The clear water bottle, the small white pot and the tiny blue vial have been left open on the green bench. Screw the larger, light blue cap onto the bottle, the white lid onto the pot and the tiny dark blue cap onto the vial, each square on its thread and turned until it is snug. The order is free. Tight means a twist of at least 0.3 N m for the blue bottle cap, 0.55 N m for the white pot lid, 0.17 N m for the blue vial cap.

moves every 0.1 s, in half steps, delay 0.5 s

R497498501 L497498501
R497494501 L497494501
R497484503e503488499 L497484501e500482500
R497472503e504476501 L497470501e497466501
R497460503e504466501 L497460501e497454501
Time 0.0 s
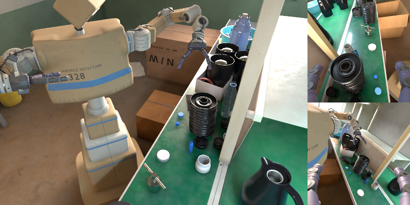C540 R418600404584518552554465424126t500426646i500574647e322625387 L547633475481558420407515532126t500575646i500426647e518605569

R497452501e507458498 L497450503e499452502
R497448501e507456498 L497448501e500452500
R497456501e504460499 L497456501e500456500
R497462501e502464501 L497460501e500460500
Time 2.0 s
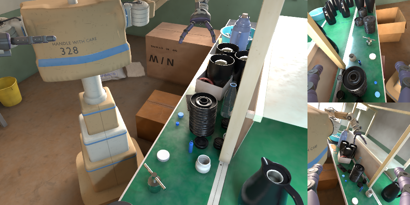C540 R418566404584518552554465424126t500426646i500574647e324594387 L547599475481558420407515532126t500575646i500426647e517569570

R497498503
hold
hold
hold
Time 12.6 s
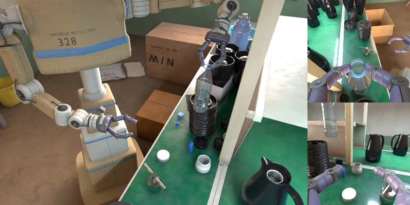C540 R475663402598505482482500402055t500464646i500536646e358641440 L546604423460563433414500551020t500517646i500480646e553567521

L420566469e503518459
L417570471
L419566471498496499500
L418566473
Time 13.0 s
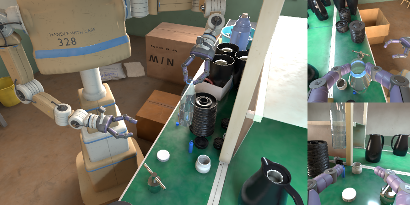C540 R475663402598505482482500402055t500464646i500536646e358641441 L531615415457563435416500554020t500517646i500480646e554570517

L424560475
L426554482
L430548489
L432538496
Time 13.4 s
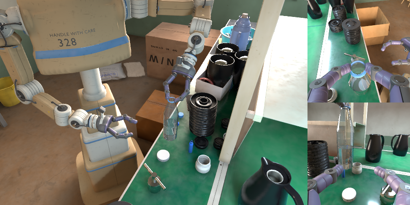C540 R475663402598505482482500402055t500464646i500536646e358642441 L514630408458562434416500554020t500517646i500480646e555574507

L438528503
L443520507
L451514509
L461510510
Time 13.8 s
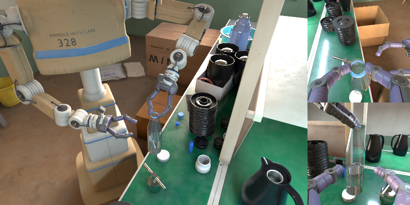C540 R475663402598505482482500402055t500464646i500536646e358642441 L496645401459562434415500553020t500517646i500480646e552585493

L468506508
L479504506
L486502504
hold
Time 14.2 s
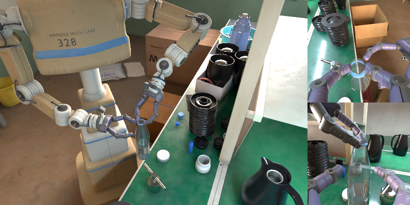C540 R475663402598505482482500402055t500464646i500536646e358642441 L483651402459562433415500553020t500517646i500480646e549591487

hold
L497496501
hold
Rt500505500i500495500 Lt500481492i500528487
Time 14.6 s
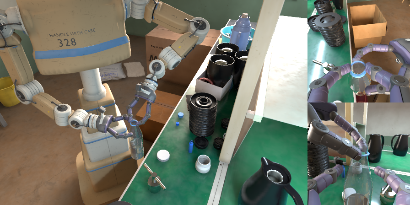C540 R475663402598505482482500402055t500464646i500536646e358642441 L478653403459562433415500553020t500517646i500480646e547593486

L495496503t500479491i500531486
Rt500505500i500495500 L492498506498500499500i500531485
Rt500505500i500495500
Rt500505500i500495500 Lt500479490
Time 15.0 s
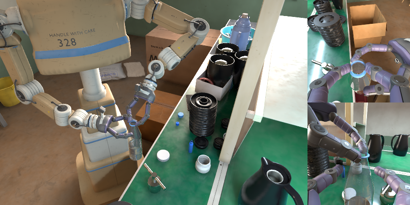C540 R475663402598505482482500402055t500464646i500536646e358642441 L477654403459562433415500553020t500517646i500480646e547594485

Rt500505500i500495500
Rt500505500i500495500
Rt500503499i500496499
Rt500508497i500487496
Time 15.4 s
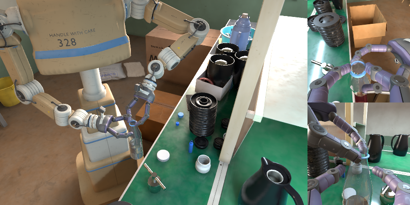C540 R475663402598505482482500402046t500468646i500532647e358642441 L477654403459562433415500553020t500517646i500481646e547594485

Rt500514496i500479493
Rt500516495i500476492
Rt500517495i500476492
Rt500517494i500475491 L497496501
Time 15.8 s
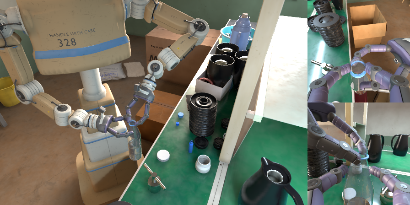C540 R475663402598505482482500402037t500473646i500527647e358642441 L477654403459562433415501552020t500517646i500481646e547594486

Rt500518494i500474491 Lt500484493i500524490
L497496501500498500500t500494498i500509497
Rt500519494i500473490 Lt500501500i500499500
Rt500519493 L497496501500498500500t500503500i500497500
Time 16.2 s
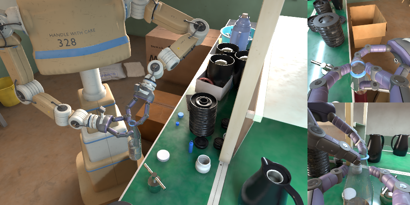C540 R475663402598505482482500402034t500475646i500525646e358642441 L477654403459562433415501553020t500517646i500481646e547594486

Ri500472489 Lt500504500i500495500
Rt500519493i500471489 L499494504t500513500i500488500
Rt500520493 L499490508503500499500i500492500
Ri500470488 L503480511506500496500t500507500
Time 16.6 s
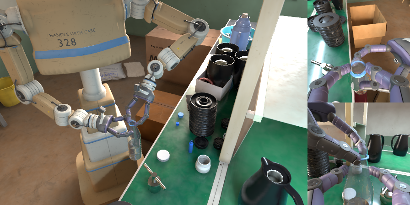C540 R475663402598505482482500402034t500475646i500525646e358642441 L477654403459562433415500552021t500518646i500480646e547595486

Ri500469488 L508474515506500494500e508466494
Rt500521492i500469487 L510474520507502492500e509466499
L509478524508504488500e503502511
L518486527508506482500e496532520
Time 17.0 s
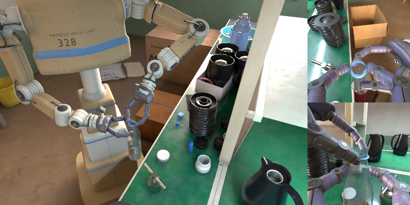C540 R475663402598505482482500402033t500475646i500525646e358642441 L477654403460562432414500551033t500524646i500474646e547594486

L529498535507510473500e494534517
L536514539506514464500e495524509
L540534538506520458500e495514503
L544552540507526452500
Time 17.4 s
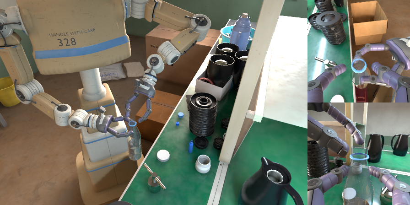C540 R475663402598505482482500402033t500475646i500525646e358641441 L479649406462566435414502552045t500532646i500469646e549589486

L549568543509532448500
L551576544511536449500
L551578542515538454500
L549578542518538458500
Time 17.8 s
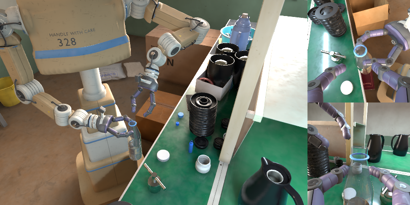C540 R475663403598505482482500402033t500475646i500525646e358641441 L485650414471575441420514558045t500532646i500469646e548595490

L549578542521540463500
L551576544523542468500
L552572547525546470500
L550560552523548474500
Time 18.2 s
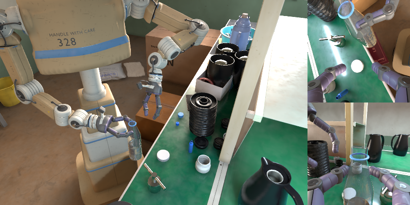C540 R475663402598505482482500402033t500475646i500525646e358641441 L497666424489587452448537578045t500532646i500469646e547598492

L548548558523550480500
L549536569523554482500
L549522575521558486500e513478523
L549510581520560490500
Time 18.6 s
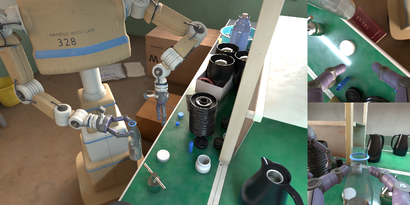C540 R475663402598505482482500402033t500475646i500525646e358641441 L507681431499594465479534592045t500532646i500469646e546600492

L547502587519562494500
L543496588518560497500
L539494580515554501500
L532494568512548502500
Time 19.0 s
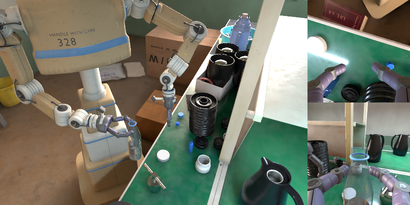C540 R475663402598505482482500402033t500475646i500525646e358641441 L519693444504598481519518597045t500532646i500469646e547600495

L526496555509538503500
L518496540508528503500
L510496527504518501500
L504496514502510501500
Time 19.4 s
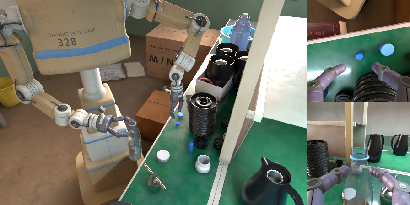C540 R475663403598505482482500402033t500475646i500525646e358641441 L529694462504600493560504580045t500532646i500469646e551593505

hold
hold
hold
L498502499
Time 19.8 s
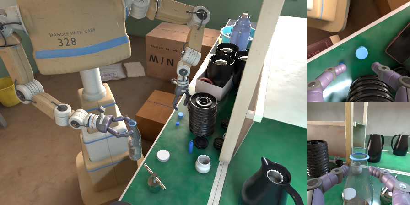C540 R475663402598505482482500402033t500475646i500525646e358641440 L535694474500600499580500560045t500532646i500469646e552588513

L498510499
L498522499500502500500
L498532499
L496538499
